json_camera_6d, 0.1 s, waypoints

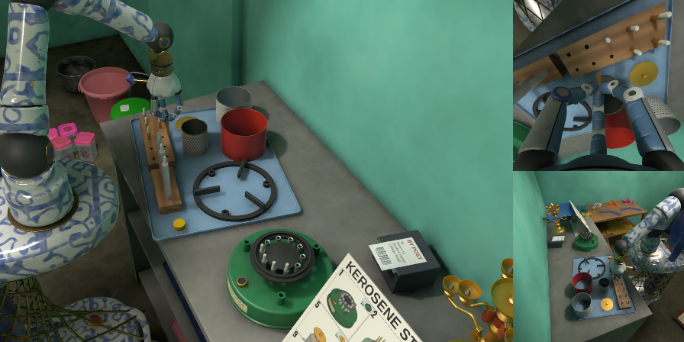R -255 -155 1510, -4 74 68, 57 -54 62, 2, tips 0 -9 146, 8 4 146, -8 5 146. Base. Camera 1052, 4 -74 -68
{"arm": {"position": [-0.255, -0.155, 1.510], "rotation": [-0.819, -0.411, 0.400, 0.572, -0.539, 0.618], "gripper": 0.002, "thumb": [0.000, -0.009, 0.146], "index": [0.008, 0.004, 0.146], "middle": [-0.008, 0.005, 0.146]}, "base": [0.000, 0.000, 0.000]}

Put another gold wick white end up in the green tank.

{"arm": {"position": [-0.185, -0.100, 1.425], "rotation": [-0.665, -0.521, 0.535, 0.745, -0.423, 0.515], "gripper": 0.000, "thumb": [0.000, 0.002, 0.139], "index": [-0.007, -0.004, 0.136], "middle": [0.007, -0.004, 0.136]}, "base": [0.000, 0.001, 0.000]}
